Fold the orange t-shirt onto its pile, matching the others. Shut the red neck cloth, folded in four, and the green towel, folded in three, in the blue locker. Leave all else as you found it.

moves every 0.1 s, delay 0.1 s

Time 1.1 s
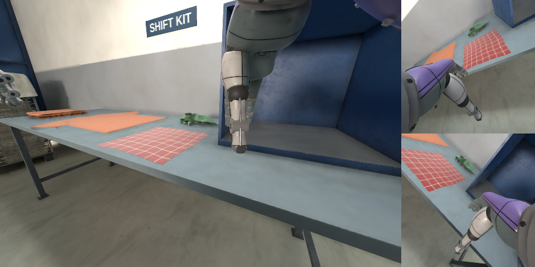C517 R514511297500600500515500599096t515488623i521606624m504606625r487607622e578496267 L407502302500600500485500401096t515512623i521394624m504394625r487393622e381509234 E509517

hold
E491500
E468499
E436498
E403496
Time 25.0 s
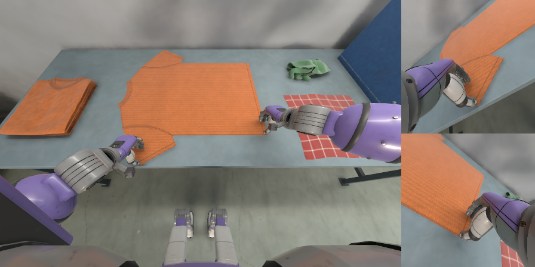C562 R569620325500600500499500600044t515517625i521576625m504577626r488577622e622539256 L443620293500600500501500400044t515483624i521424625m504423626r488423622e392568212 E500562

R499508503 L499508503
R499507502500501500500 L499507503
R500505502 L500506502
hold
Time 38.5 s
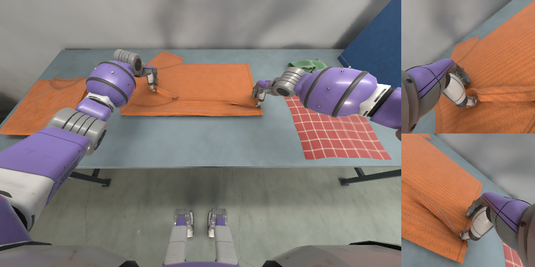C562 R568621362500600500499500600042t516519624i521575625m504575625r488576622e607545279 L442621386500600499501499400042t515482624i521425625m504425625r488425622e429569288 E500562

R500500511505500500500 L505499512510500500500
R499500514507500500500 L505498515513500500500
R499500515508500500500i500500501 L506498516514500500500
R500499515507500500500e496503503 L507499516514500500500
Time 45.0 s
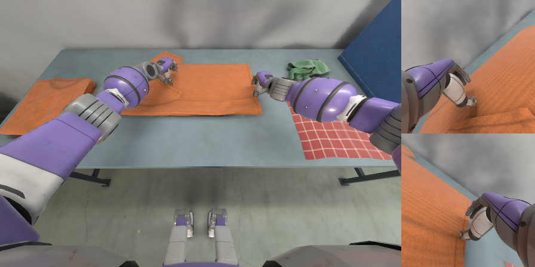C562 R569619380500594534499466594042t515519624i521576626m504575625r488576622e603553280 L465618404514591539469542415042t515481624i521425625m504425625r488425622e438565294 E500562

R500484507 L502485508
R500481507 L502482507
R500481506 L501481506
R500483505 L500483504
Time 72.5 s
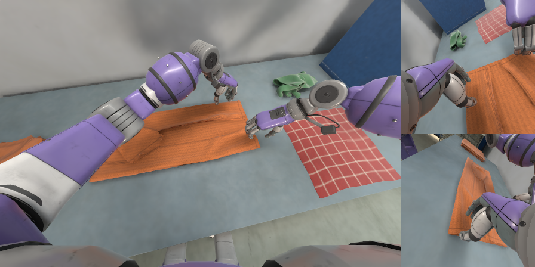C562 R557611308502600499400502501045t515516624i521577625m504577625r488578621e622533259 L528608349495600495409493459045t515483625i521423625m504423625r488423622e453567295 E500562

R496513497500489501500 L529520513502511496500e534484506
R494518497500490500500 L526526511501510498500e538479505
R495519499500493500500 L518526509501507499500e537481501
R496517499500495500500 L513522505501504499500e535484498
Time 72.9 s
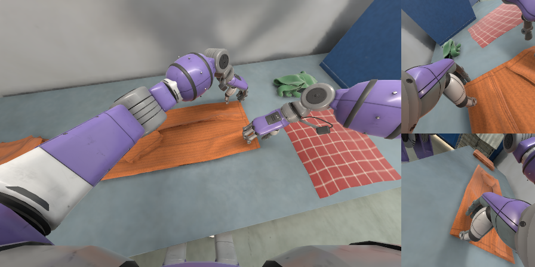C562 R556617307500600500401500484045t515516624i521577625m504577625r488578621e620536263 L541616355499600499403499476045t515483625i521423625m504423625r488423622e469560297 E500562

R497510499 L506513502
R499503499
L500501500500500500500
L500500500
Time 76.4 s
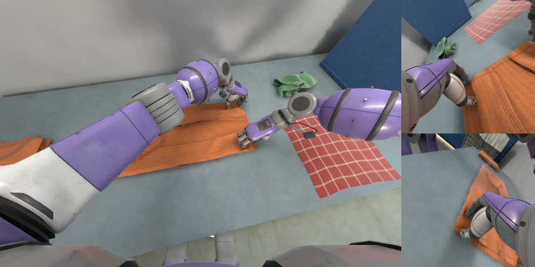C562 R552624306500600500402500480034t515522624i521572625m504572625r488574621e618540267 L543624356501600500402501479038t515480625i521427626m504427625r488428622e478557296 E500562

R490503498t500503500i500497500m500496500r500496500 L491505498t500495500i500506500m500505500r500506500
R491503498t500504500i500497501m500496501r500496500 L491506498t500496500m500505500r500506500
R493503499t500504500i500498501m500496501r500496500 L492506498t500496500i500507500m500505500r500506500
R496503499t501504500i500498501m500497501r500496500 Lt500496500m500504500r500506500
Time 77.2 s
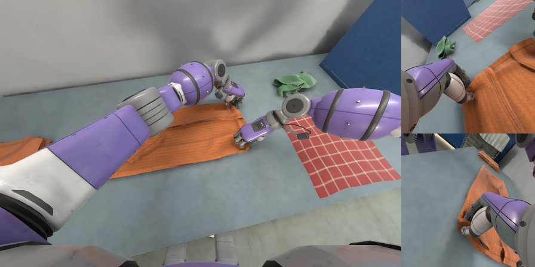C562 R548624305500600500402500480016t515529625i521560625m504561626r488565621e616540268 L539625356500600500402501479016t515470624i521439625m504438625r488442622e472561297 E500562

Rt500506500i500495500m500494500r500496500 Lt500495500i500505500m500504500r500506499
Rt500506500i500494500m500494500r500496500 Lt500494500i500505500m500505500r500506500
Rt500507499i500495500m500494499r500496500 Lt500498499i500505500
R502503501t501508499i500494499m500494499r500496500 Li500507499m500505500r500504500
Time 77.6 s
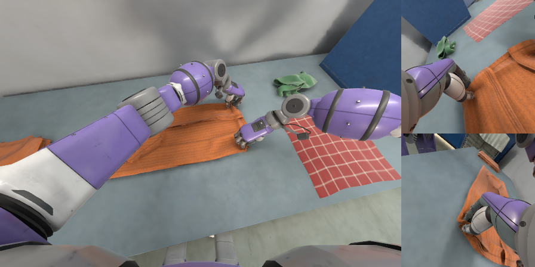C562 R548624305500600500402500480006t514533625i521555626m504555626r488560621e616540269 L539624356500600500402500479011t515468625i521442626m504442625r488450622e472561297 E500562

Rt501508499i500493499m500494499r500496500 Li500502499m500505500
Rt501503499m500498499r500496500 Lm500505500
R501504500t501513496i500493498m500495498r500493500 Lm500505500r500501500
Rt503531488i499484493m501490495r500491500 Lm500506500
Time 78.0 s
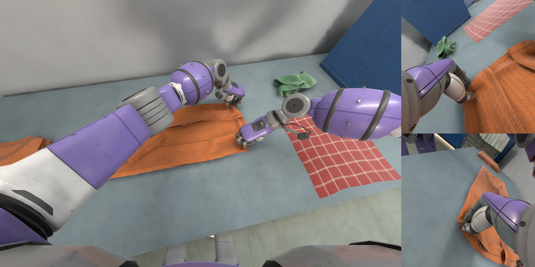C562 R548624305500600500402500480004t514533626i521551626m504553626r488555621e616540269 L539624356500600500402500479009t515470625i521444626m504447626r488453622e472560297 E500562

Rt506545477i498477488m501486493 Lt500496499m500501499r500499500
Rt507548472i495475486m501484491 Lt502480494i499510496m501505497
Rt508546473i494480489 Lt504464485i499519492m501509495
Ri496478487m502484492 Lt506455476i498525488m501513493
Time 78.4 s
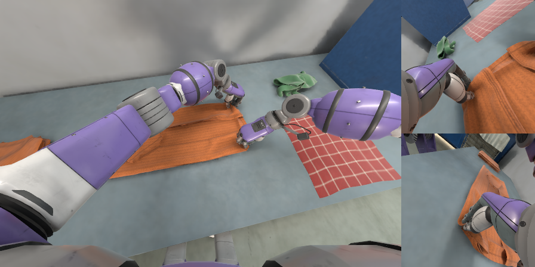C562 R548624305500600500402500480000t512538625i522548625m504553626r488548622e616540268 L539625356500600500402500479004t515467624i521446625m504449625r488452622e472561297 E500562

Lt506458477i497522489
Ri497477486 Lt506457476r500501500
Ri497476487 Li497521489m499514493
Li498522488
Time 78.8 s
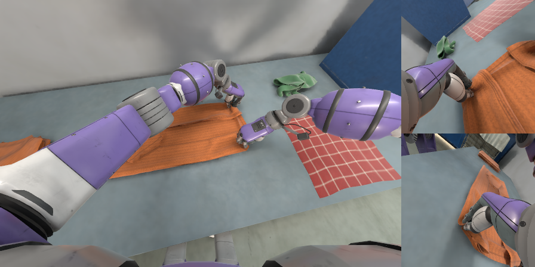C562 R548624305500600500402500480000t512538625i521548625m503552626r487548622e616540268 L539625356500600500402500479001t514465624i520449624m506449625r488452622e472561297 E500562

Rt510545473 Lt507458476r500501500
Rt510546473m503483491 Li498523488
Lt507457476
Ri497476486
R500502501t510547473 L498504499m499515493
R500496501 L497498499m499515492
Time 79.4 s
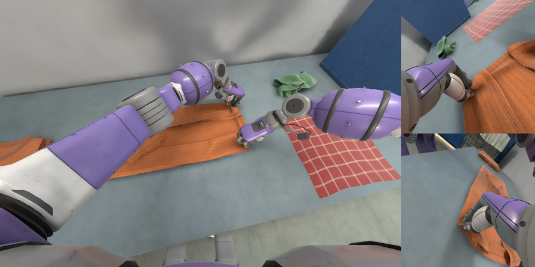C562 R548624305500600500402500480000t511538625i521548625m503552626r488548622e616540268 L539625356500600500402500479001t515465624i521449625m506449625r488453622e472561297 E500562

R498488500 L496490499e486496506
R496479499 L494479499t507456475i497524487e478489510
R494472499 L492471499e476487510
R492470499 L491470498e478489508
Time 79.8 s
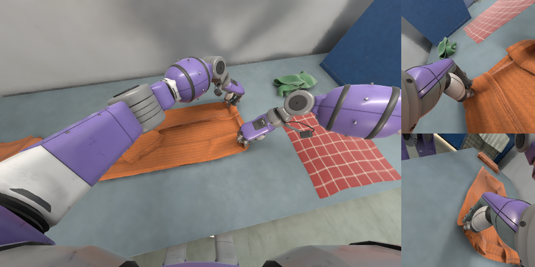C562 R547619304500600500402500479000t512539625i521548625m503553626r488548622e617538267 L537620355500600500402500479000t515465624i521449625m505449626r488453622e465559299 E500562

R491470498 L490471497m500516492
R490471498 L489472497
R489473498499500499500 L488472498
R488473498 L486471498499500499500i497524487
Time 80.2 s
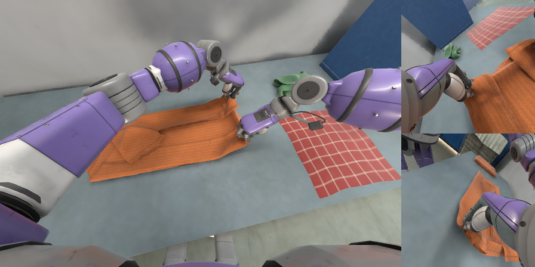C562 R543606304500600500402500480000t512539625i521548625m503553626r488548622e619534267 L533607354500600500402500479000t515465624i521449625m505450626r488453622e455555301 E500562

R486473498500500499500 L485473497499501498500m500516491
R484472497500500498500 L483473497500501498500
R482473496e495488511 L482473497500500498500t507455475
R481475496500500499500 L481475496
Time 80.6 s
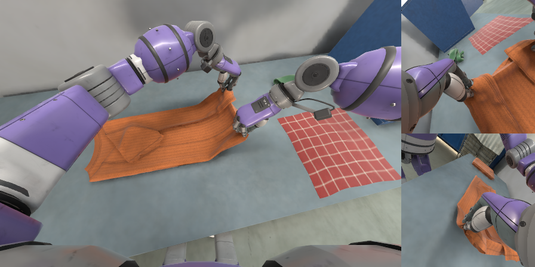C562 R537594303502600500402502480000t512539625i521548625m503553627r488548622e618530269 L527595353502600501402502480000t515465624i521449625m505450626r488453622e446551302 E500562

R480476496500500498500 L480476496500500499500i497525487
R479477496 L479477496500500498500
R478480495500500499500 L478479496500500498500
R477481495500500498500 L477481495500500498500t507455474
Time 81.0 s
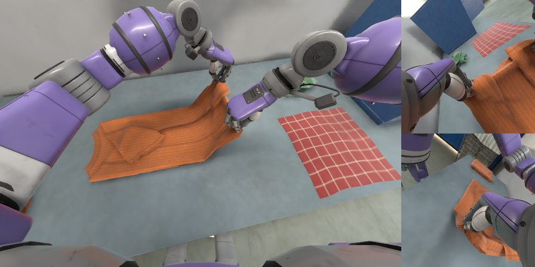C562 R529583301505600500402505480000t512539625i521548625m503553627r488548622e614525275 L518584351504600501402504480000t514465625i521449625m505450626r488453622e436549302 E500562

R476482496 L476483495i497525486
R475484495501500499500 L474484495499500499500
R473484495501500499500e480486520 L473484495500500498500
R472485494500500498500 L472486494500500498500
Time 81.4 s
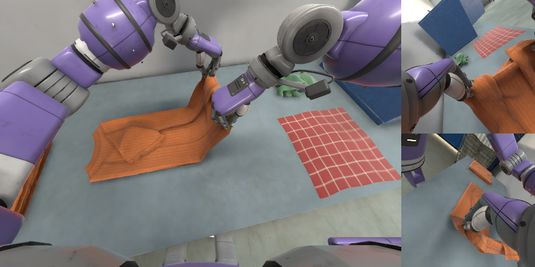C562 R518575299507600501402507480000t512539625i521548625m503553627r488548622e608522283 L508576349507600501402507480000t514465625i521450625m505450626r488453622e426547299 E500562

R472487494500500498500 L472488494500500498500
R477491495 L477490496
R484494497 L484493497
R492497499500500500500 L492497498
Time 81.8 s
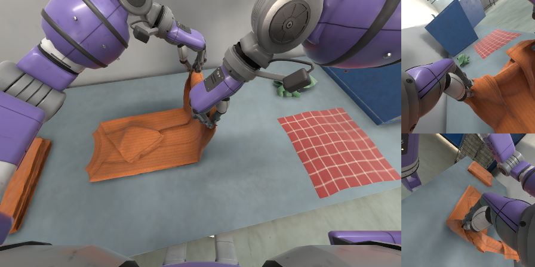C562 R507570296510599501403510480000t512539625i521548625m503553627r488548622e599517291 L497570347510600502403510479000t514465625i521449625m505450626r488453622e417546295 E500562

hold
R500500500
hold
hold
hold
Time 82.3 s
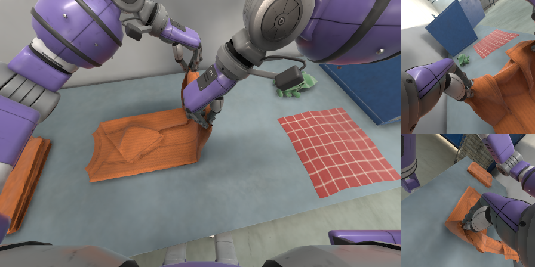C562 R505569296510599501403510480000t512539625i521548625m503553627r488548622e596516293 L495570346509600502403510479000t514465625i521449625m505450626r488453622e416546294 E500562

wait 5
B499502500
B499507500
B498513500
B496518500
B495523500
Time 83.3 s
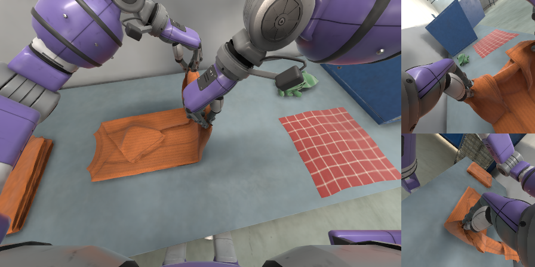C562 R505569296510600501403510480000t512539625i521548625m503553627r488548622e596516293 L494570346509600502403509479000t514465625i521449625m505450626r488453622e415546294 E500562

B494527500
B494530500
B493533500
B493535500
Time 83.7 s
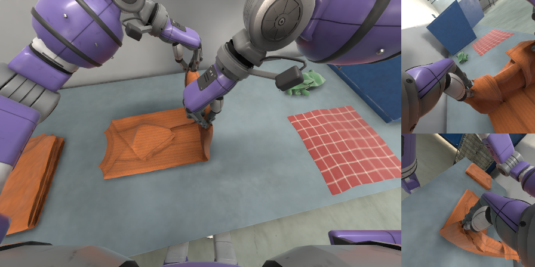C562 R505569296510600501403510480000t512539625i521548625m503553627r488548622e596516293 L494570346509600502403510479000t514465625i521449625m505450626r488453622e415546294 E500562

B493537499
B493537499
B493535500
B493533500
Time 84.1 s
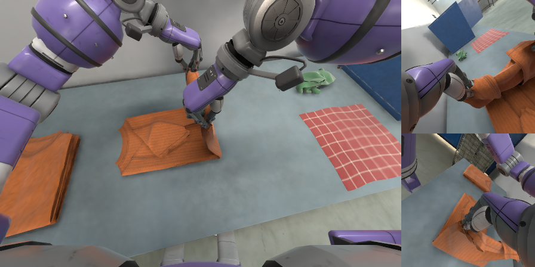C562 R505569296510599502403510480000t512539625i521548625m503553627r488548622e597516293 L495570346510600502403510479000t514465625i521449625m505450626r488453622e416546294 E500562

B494530500
B494527500
B495522500
B497517500
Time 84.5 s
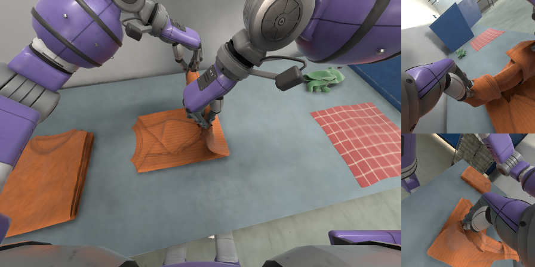C562 R505569296510599501403510480000t512539625i521548625m503553627r488548622e597516293 L495570346510600502403510480000t514465625i521449625m505450626r488453622e416546294 E500562

B498512500
L501500501 B499507500
hold
hold
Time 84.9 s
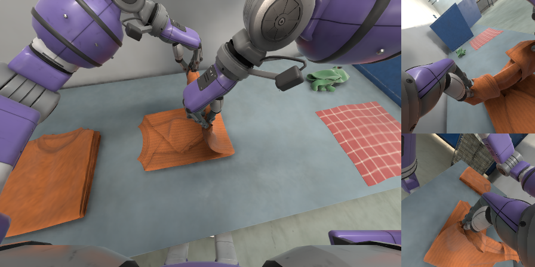C562 R505569296510599501403510480000t512539625i521548625m503553627r488548622e597516293 L495570346510600502403510479000t514465625i521449625m505450626r488453622e416546294 E500562

hold
hold
hold
hold
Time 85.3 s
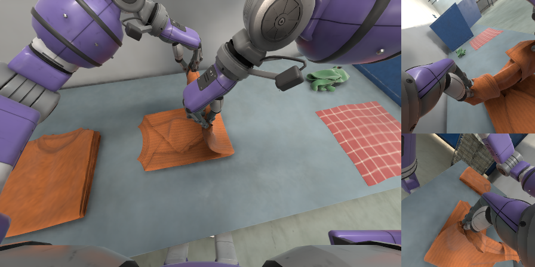C562 R505569296510599501403510480000t512539625i521548625m503553627r488548622e596516293 L494570346509600502403510479000t514465625i521449625m505450626r488453622e415546294 E500562

hold
hold
hold
R493503498 L493503499500500499500
R486506497500500499500 L486506497
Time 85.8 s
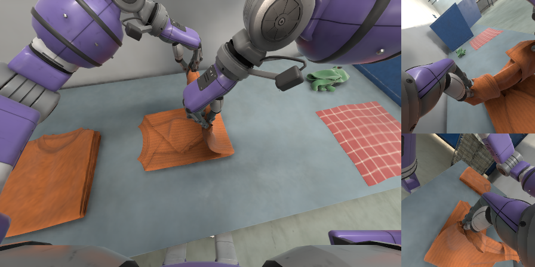C562 R505569296510599502403510480000t512539625i521548625m503553627r488548622e596516293 L494570346510600502403510480000t514465625i521449625m505450626r488453622e416546294 E500562

R479510495 L478509496501500498500
R474513494501500499500 L473512495501500497500
R472515494501500499500 L472515494500500497500
R472517494501500499500 L472516495500500497500
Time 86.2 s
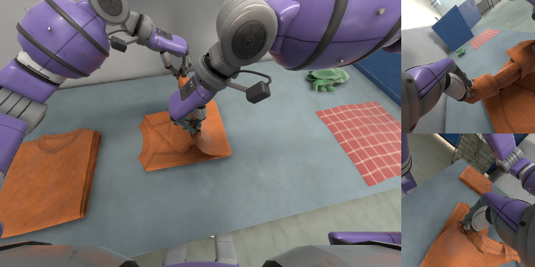C562 R495574294512599502403512480000t512539625i521548625m503553627r488548622e588517298 L485574344513599503403513480000t514465625i521449625m505450626r488453622e409548289 E500562

R475518494501500499500e471503513 L474517496500500497500
R476519495501500499500 L475518495501500497500
R477520495501500499500 L476520495501500498500
R478521495500500499500 L477521496500500498500
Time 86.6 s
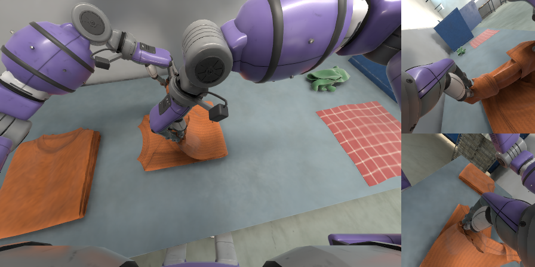C562 R484582291514599503403514480000t512539625i521548625m503553626r488548622e575519304 L474581342517598504404518480000t514465625i521449625m505450626r488453622e401552280 E500562

R479523495500500499500 L479524496500500498500
R479524496501500499500 L480525496e491504484
R481526496501500499500 L480526496500500498500e492504486
R483526496501500499500 L482527497
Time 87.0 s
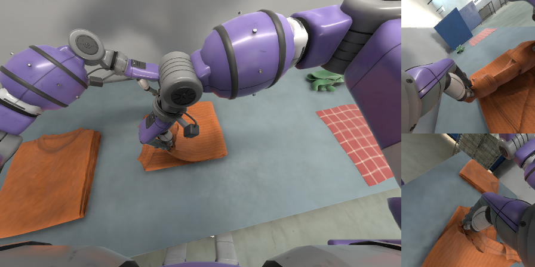C562 R475592290516599504403516480000t512539625i521548625m503553626r488548622e563525307 L465592341520598504404520480000t514465625i521449625m505450626r488453622e397555273 E500562

R485528496500500499500 L484529497500500498500
R486527497500500499500 L486527498501500498500
R488529498501500498500e481515499 L487529497501500498500
R489529498501500498500e481514498 L490529497
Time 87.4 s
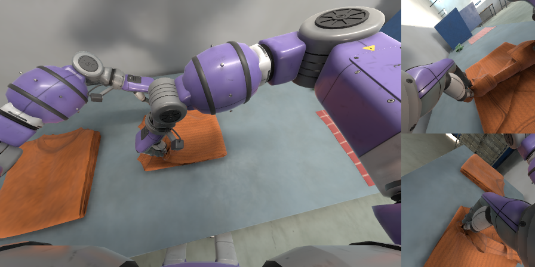C562 R469604288518598503404518480000t512539625i521548625m502553626r488548622e554532308 L458604339523597505405523480000t514465625i521449625m505450626r488453622e395558268 E500562

R492524498 L493525499500499499500
R495518499 L495518499500500499500
R498509500501500500500 L498509499501500499500
hold
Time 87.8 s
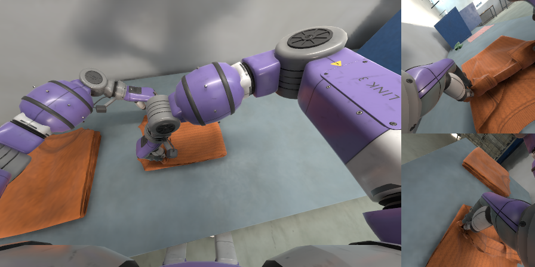C562 R466614287520598504404520480000t512539625i521548625m502553626r488548622e548538307 L455614339525597505405525480000t514465625i521449625m505450626r488453622e397562266 E500562

hold
hold
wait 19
R499502500 L498502500499500501500
R497505499499500501500 L496504500499500502500
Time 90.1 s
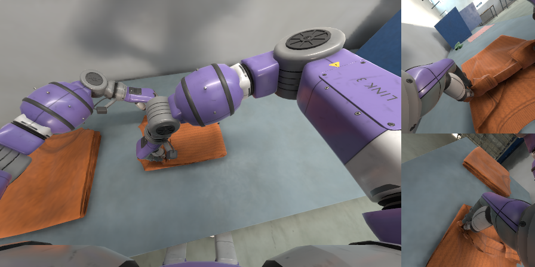C562 R466614287520598505404520480000t512539625i521548625m502553626r488548622e548538307 L455614339525597506405526480000t514465625i521449625m505450626r488453622e397563266 E500562

R495507499499500503500 L495506500499500504500
R494508499499500504500 L494508500499500505500
R495508499499500504500 L494507500499500505500
R497506499499500503500 L496506499499500503500
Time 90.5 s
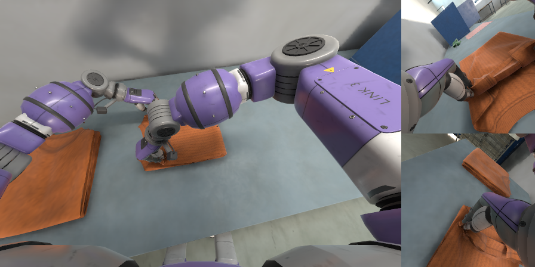C562 R464617287516599503404517479000t512539625i521548625m502553627r488548622e548541306 L453616338520598504404520479000t514465625i521449625m505450626r488453622e397563266 E500562

hold
L499501500500500501500
hold
hold
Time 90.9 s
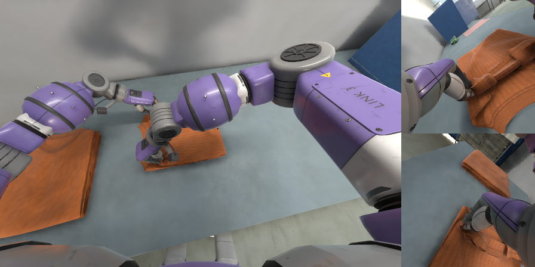C562 R463618287514599503403514479000t512539625i521548625m502553627r488548622e548543306 L452618338517598503404517479000t514465625i521449625m505450626r488453622e397562267 E500562

hold
hold
R500498500500500502500t509545473i497476486m503483491 L501498500499500502500t507456476i497524487m501516491
R500496500499500505500t507531484i498487493m502492495r499507501 L501496500499500505500t504468485i498513493m500506495r499492501
R501494501498500508500t504501497i500510500m501511499r499515501 L502494500499500509500t501495497i500489501m499486500r499482501
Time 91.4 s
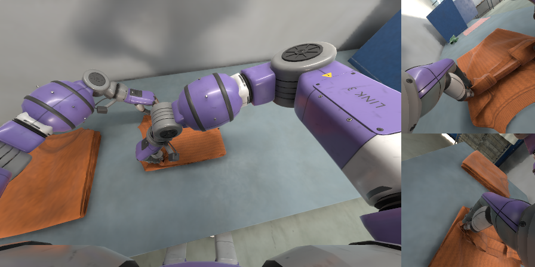C562 R463617287512599502403512479000t512539625i521549625m502553627r488548622e549543306 L452617338515599503403515479000t514465625i521449625m504450626r488453622e397562267 E500562

R501493501498500509500t503481500i500526501m501519500r500524500 L503492499498500511500t501516500i501476500m500479499r499470502
R501493501498501510500t503475500m501517499r500518500 L503492498497500512500t501522501i503478500m500475500r500479500
R502494502498500511500t501475501i498522499m501517499r501510499 L504494497497500512500t500524501i502481498m501483499r501490499
R505496504498500511500t500489500i499508499m500508499r501508499 L507495498498500512500t500510500i500493500m500492500r501496498
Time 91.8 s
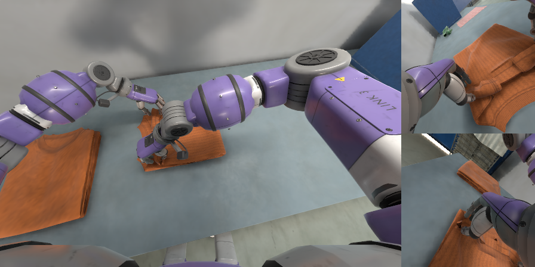C562 R463615287498600499402498479035t515522624i522572626m504571626r487571622e556545305 L452615338498600499402498479037t515479625i521427626m504427626r487426623e397559270 E500562

R509497506498500511500t500498500 L511495499498500511500t500501500m500499500
R513497508497500511500r500505500e526499495 L516497498497500511500t500498500i499502500m500501500
R515498509497500512500e526497495 L518498498497500512500
R514498510497500511500t500501500e525501493 L517498499498500511500i500501500
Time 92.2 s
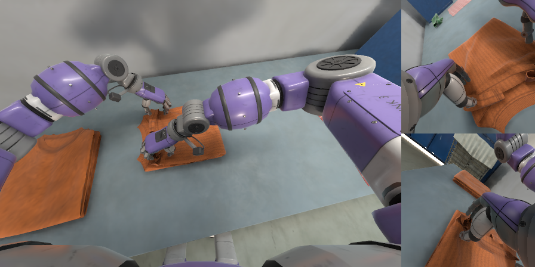C562 R466613290481598496404481480046t515516624i521577625m504577625r488577622e567547303 L457613337481598496404481479045t515483625i521423625m504423625r487423622e400557275 E500562

R513500509497500510500e524509490 L515499498498500511500
R509505508498500509500e518516488 L511504498498500509500
R507510506499500507500 L508509498498501506500
R504511504500500504500 L505510499499500504500
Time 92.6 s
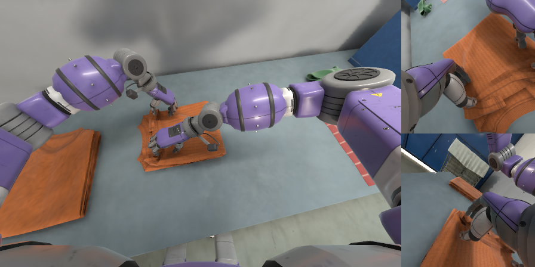C562 R471614293467594493408466481045t515517624i521577625m504577625r488577622e576550299 L462614336467594493408466480045t515483624i521423626m504423625r487423622e406557282 E500562

R503510502500500503500 L504510498500500503500
hold
hold
hold
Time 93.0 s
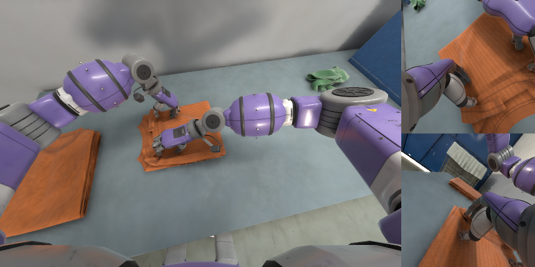C562 R472617294463593492409462481045t515517624i521577625m504577625r488577622e579557294 L463617335463593492409463481045t515483624i521424626m504423625r487423622e409558283 E500562

hold
R496501498 L496501500
R492501497 L492501500
R487501496 L486501499499500500500e492495496
R483501495 L482502498e489494494
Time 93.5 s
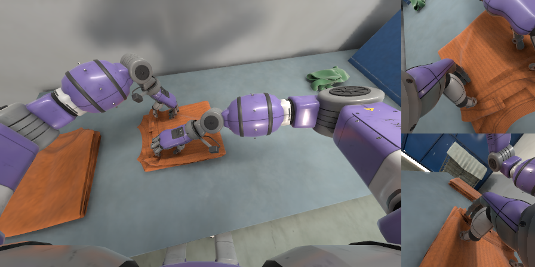C562 R470617293463593492409462481045t515517624i521577625m504577625r488577622e578557295 L462617335464593493409463481045t515483624i521424626m504423625r487423622e408558283 E500562

R482501494 L481502498
R482502495 L481502498
R482502495e480495508 L481501498
R482501495e479494508 L481501497
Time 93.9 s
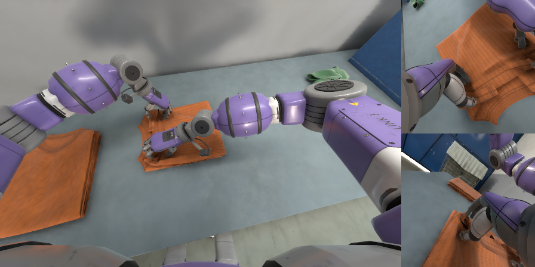C562 R463618291463593492409463481045t515517624i521577625m504577625r488577622e571556298 L454618334464593492409463481045t515483624i521424626m504423625r487423622e403556280 E500562

R482501495e480496506 L482501497
R482501495e480498505 L482502496
R481501496e482503502 L481502496
R481502496e485510498 L481501496
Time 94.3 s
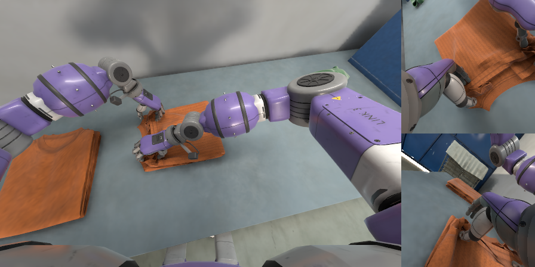C562 R454618289463593492409463481045t515517624i521577625m504577625r488577622e562554301 L446618333464593492409463481045t515483624i521424626m504423625r487423622e399555276 E500562

R481501496e486514495 L481500496
R481500497500500500500e487514494 L481501496
R480500496e484511495 L480501496
R479501496 L478501495
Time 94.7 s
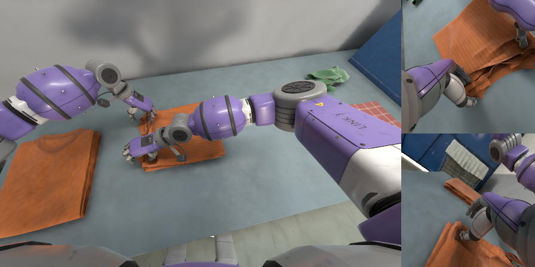C562 R446619287464593492409463481045t515517624i521577625m504577625r488577622e555559300 L437618331464593492409463481045t515483624i521424626m504423625r488423621e395553272 E500562

R479500496 L479500495
R481500496 L481500496
R485499497 L485499498
R489498498 L489498498
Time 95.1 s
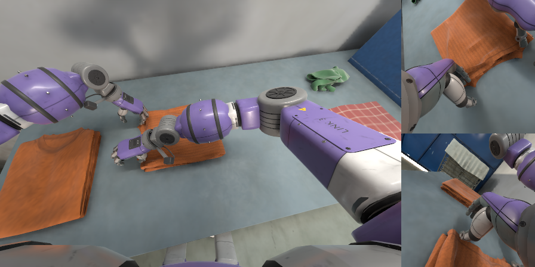C562 R438619285464593492409463481045t515517624i521577625m504577625r488577622e547561298 L428619329464593492409463481045t515483624i521424626m504423625r488423621e391551267 E500562

R492494499500500499500 L492494498500500499500
R493490499 L493490498
R494485499501500499500 L494485499500500499500
R496482499501500499500 L495482499500500499500
